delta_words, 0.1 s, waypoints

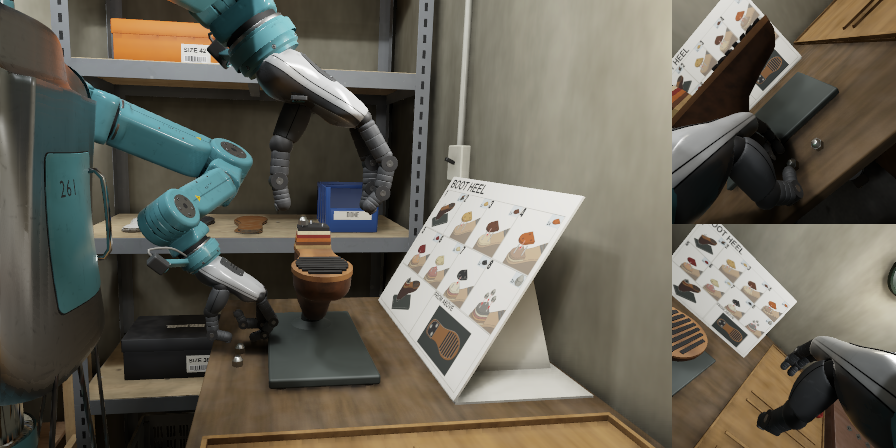R -8 47 484, 0 100 0, 99 0 14, 69, tips 15 5 124, 21 89 126, 4 89 125. L -140 301 727, 0 100 0, -99 0 -14, 14, tips 17 -27 107, 17 -67 108, 6 -44 74. Base. Camera 314, 0 15 99, 100 -2 0

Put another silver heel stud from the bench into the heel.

R right 0 ccw 1 open 1t501500500i500500500m500499500 L down 19 tipaway 0 open 1t500500500i500500500m500500499 B500500500
